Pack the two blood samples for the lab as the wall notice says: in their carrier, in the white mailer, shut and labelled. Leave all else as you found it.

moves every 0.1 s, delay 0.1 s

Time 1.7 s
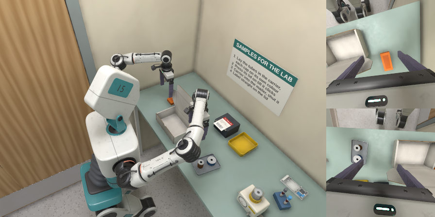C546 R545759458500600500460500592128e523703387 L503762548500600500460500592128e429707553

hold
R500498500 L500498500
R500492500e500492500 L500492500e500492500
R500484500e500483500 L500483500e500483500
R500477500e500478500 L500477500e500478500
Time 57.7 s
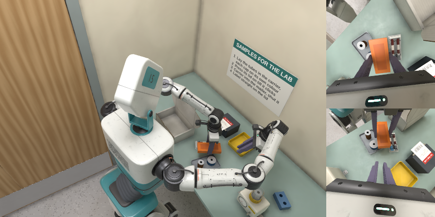C546 R601770432452587515530500595018e586716363 L563779442500600500505500600059e501696481

Le503524510
Le503526509
Le503528507
Le503531505
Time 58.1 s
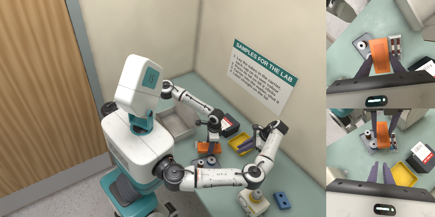C546 R601769432452587515530500595018e586716363 L563779441500600499505501600059e502705485

L501501502501500500500e502527502
L501504508503500501500e502514498
L501508515505500503500
L502512523507500504500
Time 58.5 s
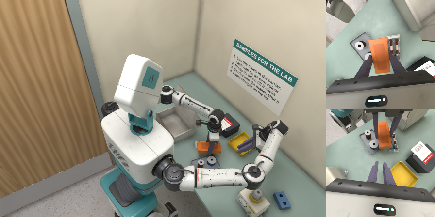C546 R601770432452587515530500595018e586716363 L563781444498600502505498600059e503715486

L503515528507501504500
L503515529507501504500
L502514525506500504500
L501513517504500502500
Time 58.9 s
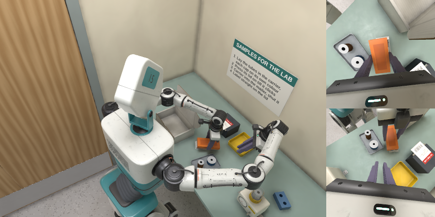C546 R601770432452587515530500595018e586716363 L564788457491599513506487599059e504718483

L501512510
L501511505
L500509501
L498505500
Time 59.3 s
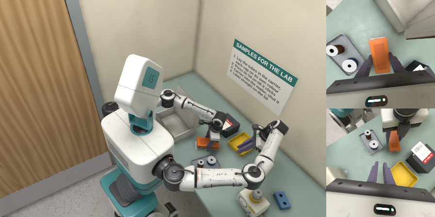C546 R601770432452587515530500595018e586716363 L565792459491599514506486599059e504721483

L496502500
L496500500
L497500500
L498501500500500497500
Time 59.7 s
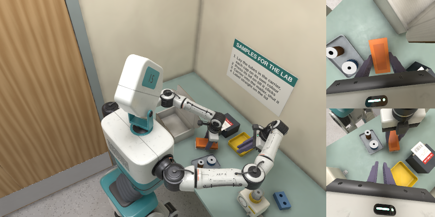C546 R601770432452587515530500595018e586716363 L563793459491599515506486599059e503721485

L499503501500500494500
L499504500500500493500
L500503500499500494500
L500502501
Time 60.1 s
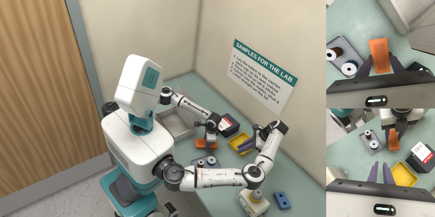C546 R601770432452587515530500595018e586716363 L563794459501599514505486599059e500721491

L500501502
L500500503
L500500503
L500500502497500500500
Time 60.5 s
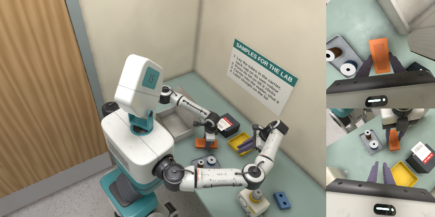C546 R601770432452587515530500595018e586716363 L563795460501599514505486599059e500721492

L500501501494500500500
L500502500493500500500
L500502500493500500500
L500502500494500500500
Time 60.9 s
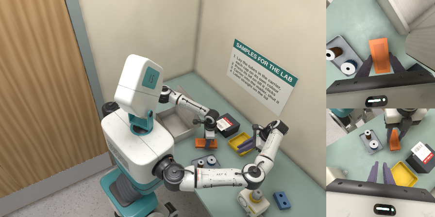C546 R601770432452587515530500595018e586716363 L563795461501600504505496600059e498723496

L500503500496500500500e498499504
Re500496500 Le500498501
hold
hold
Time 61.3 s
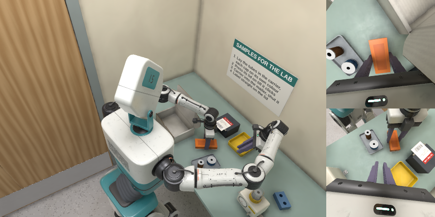C546 R601769432452587515530500595018e586715363 L563796461501600501505499600059e497723497

hold
L500503500
L499506500
L499508501
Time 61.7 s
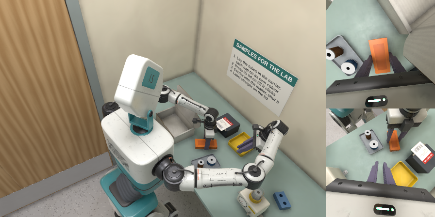C546 R601770432452587515530500595018e586715363 L563797461501600501505499600059e497724497

L499510501
hold
hold
L498500500
L498491499500500501500
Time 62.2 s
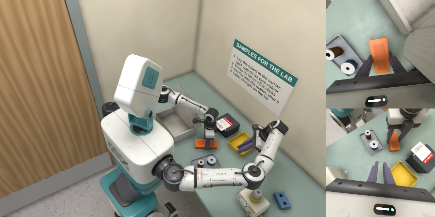C546 R600770432452587515530500595018e586715363 L563797461501600500505500600059e497724497

L499478495500501500500
L500468488499503500500
L500458480499506500500
L501451473499508499500e507474487
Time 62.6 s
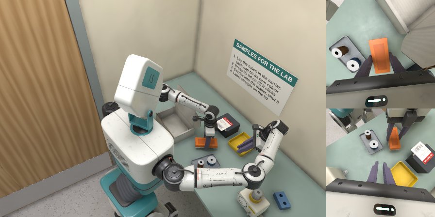C546 R601769432452587515530500595018e586715363 L562789458501600500507500600059e497720497

L498446470498510499500e504471488
L493445471498511499500e502471489
L486446476498512499500
L478448480498514499500
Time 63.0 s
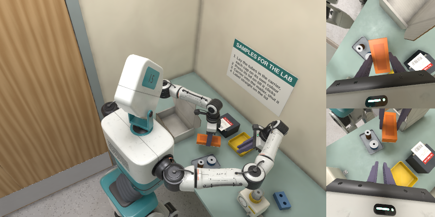C546 R601770432452587515530500595018e586715363 L560764445502600497523502597059e499706491

L467453489498516499500
L457462500499518498500e480482525
L450476513499517498500e470481536
L446490523499516500500e464491542
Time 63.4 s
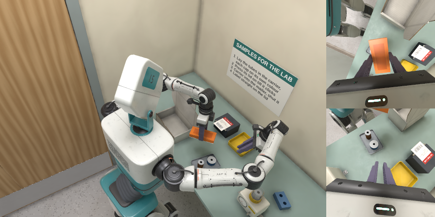C546 R601769432452586515530500595018e586715363 L548746441504600495544503590059e494699497

L446503530499515501500e463506543
L450512535500514501500e461516542
L454519539501512501500e459519538
L458524541501511501500e455522535
